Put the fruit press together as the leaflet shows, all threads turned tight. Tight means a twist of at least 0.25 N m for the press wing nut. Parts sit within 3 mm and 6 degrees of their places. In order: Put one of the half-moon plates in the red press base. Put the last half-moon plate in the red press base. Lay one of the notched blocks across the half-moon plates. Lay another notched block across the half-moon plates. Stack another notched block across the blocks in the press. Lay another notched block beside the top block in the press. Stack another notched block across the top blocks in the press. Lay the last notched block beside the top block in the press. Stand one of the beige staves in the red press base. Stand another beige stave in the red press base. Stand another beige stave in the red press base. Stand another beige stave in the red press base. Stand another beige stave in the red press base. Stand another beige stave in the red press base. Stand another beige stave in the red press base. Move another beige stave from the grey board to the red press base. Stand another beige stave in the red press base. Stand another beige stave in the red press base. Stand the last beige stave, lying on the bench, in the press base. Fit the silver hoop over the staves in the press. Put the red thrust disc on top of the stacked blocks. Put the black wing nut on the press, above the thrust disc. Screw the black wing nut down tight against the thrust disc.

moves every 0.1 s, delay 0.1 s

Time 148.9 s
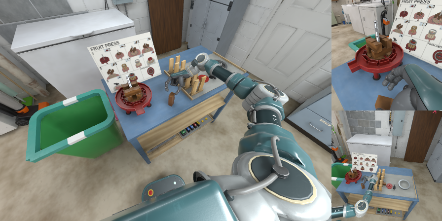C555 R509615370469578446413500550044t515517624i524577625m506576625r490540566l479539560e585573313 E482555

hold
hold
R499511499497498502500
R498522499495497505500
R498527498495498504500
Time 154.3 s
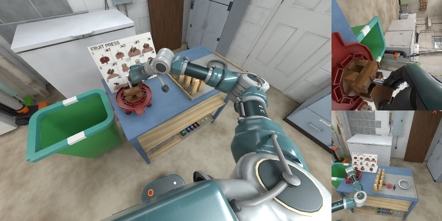C555 R462595372475568568408504462020t514529624i523564625m505563626r490543556l478542551e571569323 E482555

hold
hold
R494504496500501502500
R489508493500501504500
R489510492
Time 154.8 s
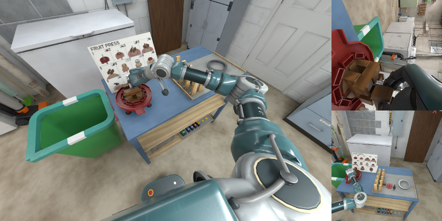C555 R461598372472565570408503460020t514529624i523564625m505563626r490543556l478542551e571571322 E482555

R494509495501500502500
R498510497
R499509498
R499506499
hold
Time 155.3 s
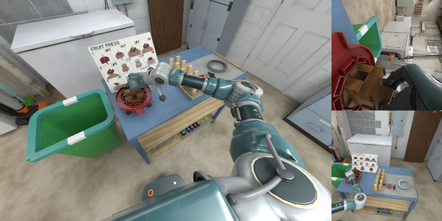C555 R458603370469564571408500461020t513529624i523563625m505563626r490543556l478542551e570575321 E482555

hold
R499493499
R500485500
R504483502
R509487503499499499500
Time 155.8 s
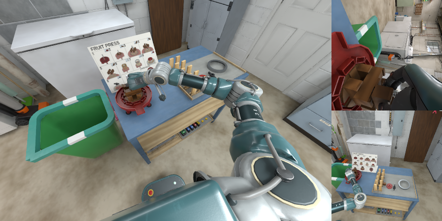C555 R458601370470564571408500461020t513529624i523563625m505563626r490543556l478542551e570574321 E482555

R507492502
Rt505534485m500481490
hold
R499499499
hold
